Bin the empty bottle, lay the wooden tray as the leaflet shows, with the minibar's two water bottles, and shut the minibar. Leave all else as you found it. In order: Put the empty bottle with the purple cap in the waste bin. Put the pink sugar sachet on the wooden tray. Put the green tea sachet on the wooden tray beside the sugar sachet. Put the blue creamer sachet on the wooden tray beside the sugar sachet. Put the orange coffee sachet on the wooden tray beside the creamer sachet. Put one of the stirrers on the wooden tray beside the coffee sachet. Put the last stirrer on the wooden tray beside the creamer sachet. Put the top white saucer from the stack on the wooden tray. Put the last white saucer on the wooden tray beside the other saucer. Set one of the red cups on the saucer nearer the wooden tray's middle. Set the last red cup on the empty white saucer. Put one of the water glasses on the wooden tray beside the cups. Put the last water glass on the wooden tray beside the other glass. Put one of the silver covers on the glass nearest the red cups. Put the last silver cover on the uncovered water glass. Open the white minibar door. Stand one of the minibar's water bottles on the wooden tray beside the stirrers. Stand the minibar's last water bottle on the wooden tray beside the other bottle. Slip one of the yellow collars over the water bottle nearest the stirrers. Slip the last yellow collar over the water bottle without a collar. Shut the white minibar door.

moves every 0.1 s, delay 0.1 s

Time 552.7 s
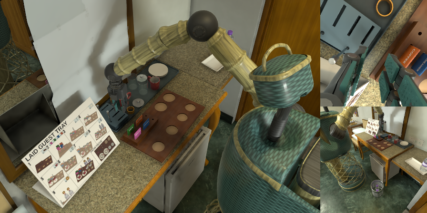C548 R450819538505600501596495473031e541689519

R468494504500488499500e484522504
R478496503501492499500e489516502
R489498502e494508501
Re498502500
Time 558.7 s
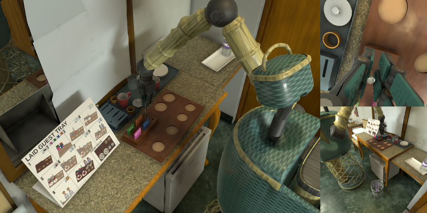C548 R485824550500600500584500446011e559675523

R500507499
hold
hold
hold
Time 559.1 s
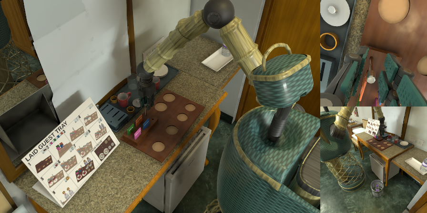C548 R485827550500600500584500445028e557677524

R500500500
hold
hold
hold
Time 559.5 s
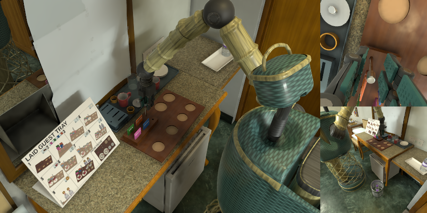C548 R485827550500600500584500445028e557677524

hold
hold
hold
hold
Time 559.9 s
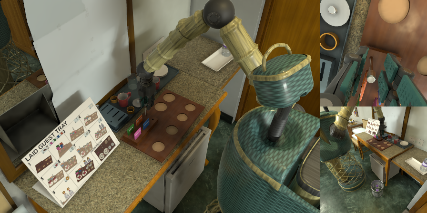C548 R485827550500600500584500445028e557677524

hold
hold
hold
hold
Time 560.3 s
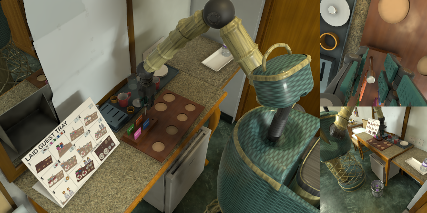C548 R485827550500600500584500445028e557677524

hold
hold
hold
hold
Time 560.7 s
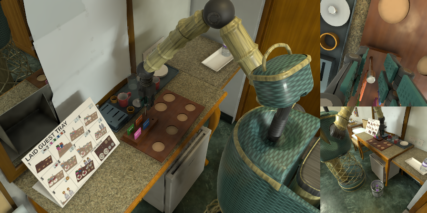C548 R485827550500600500584500445028e557677524

hold
hold
hold
hold
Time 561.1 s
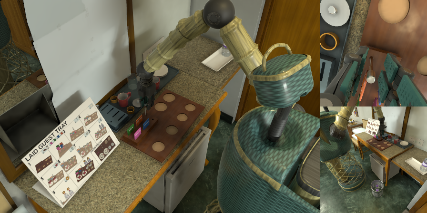C548 R485827550500600500584500445028e557677524

hold
hold
R500486500
R497473500500500500503e514487496
R485470499501503500500e506492492
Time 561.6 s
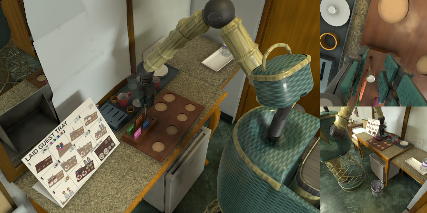C548 R485825550500600500584500445028e558676523

R470477499501506499500e491501487
R458486499501509499500
R452493498501510499500
R451494498502510499500
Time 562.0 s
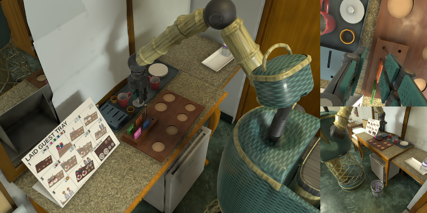C548 R474815550501600501579500439031e555675518

R451494498502511499500
R451494498502511499500
R451495498502510499500e474527497
R451495498502510500500e478529507
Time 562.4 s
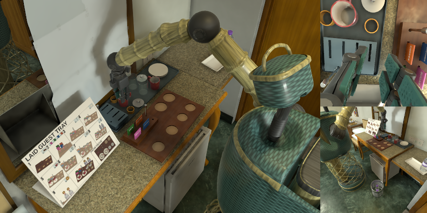C548 R452812549504600503568500426031e541685510

R451495499502510500500e478533511
R452499499502510500500e475537506
R456505498502509500500e475539504
R472513499502506500500e483531509
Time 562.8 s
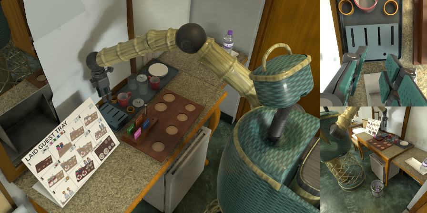C548 R430810548506600505555501417031e530700513

R490518500e492518509
R499512501
R500503500500500501500
hold
